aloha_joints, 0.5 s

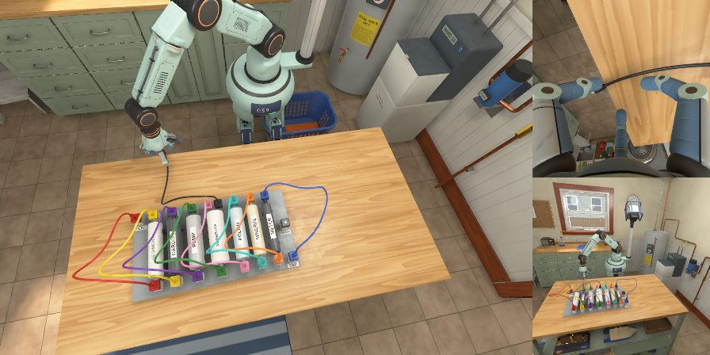R joints 55 41 93 4 40 -12, 301 -463 60, 0 -5 -100, 69 -72 3, 60, tips 0 -38 140, 33 19 139, -33 19 140. Torso joints 304. Base. Camera 884 -197 937, -42 12 -90, 19 98 4
[0.959, 0.720, 1.627, 0.075, 0.697, -0.209, 0.42, 0.000, -0.038, 0.140, 0.033, 0.019, 0.139, -0.033, 0.019, 0.140, 0.304, 0.000, 0.000, 0.000]

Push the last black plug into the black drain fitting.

[0.982, 0.782, 1.542, 0.111, 0.769, -0.293, 0.43, 0.000, -0.038, 0.140, 0.033, 0.019, 0.139, -0.033, 0.019, 0.140, 0.304, 0.000, 0.000, 0.000]
